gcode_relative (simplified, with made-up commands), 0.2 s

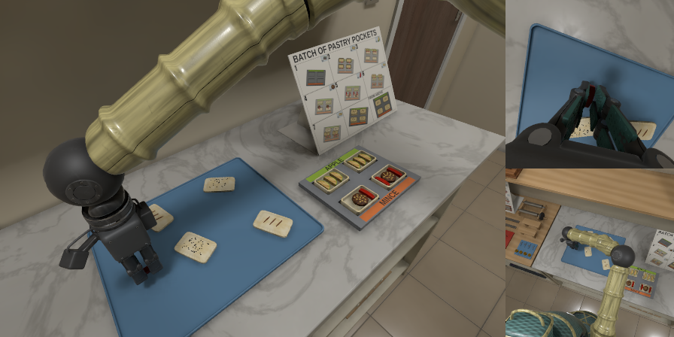R 668 215 62, 1 1 -100, 100 9 1, 13. Base. Camera 333 174 499, 64 -41 -65, -57 -82 -6

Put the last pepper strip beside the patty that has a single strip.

G91 G1 X-11.1 Y-44.7 Z9.8 A0.0 B-0.2 C-9.5 S11.0
